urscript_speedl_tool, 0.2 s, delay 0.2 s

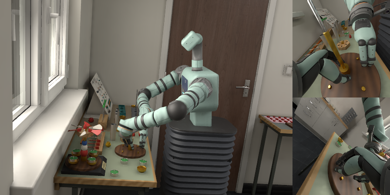R 37 659 1584, -5 97 -25, -17 -25 -95, 4, tips 13 31 104, 20 47 105, 5 47 105. L -29 654 1558, 37 90 22, 51 0 -86, 37, tips 13 -14 104, 20 -64 105, 5 -64 106. Base. Camera 689, 2 23 97, 100 -9 0

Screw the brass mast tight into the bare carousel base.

speedl(in_tool([0.000, -0.012, 0.028, 0.00, 0.00, 0.00]), a=5) # right
rq_move(243) # right
set_thumb([0.000, 0.000, 0.000]) # right
set_index([0.000, 0.000, 0.000]) # right
set_middle([0.000, 0.000, 0.000]) # right
speedl(in_tool([0.003, 0.001, -0.002, 0.18, -0.02, -0.37]), a=5) # left
rq_move(137) # left
set_thumb([0.000, 0.000, 0.000]) # left
set_index([0.000, 0.000, 0.000]) # left
set_middle([0.000, 0.000, 0.000]) # left
set_base([0.000, 0.000, 0.00])
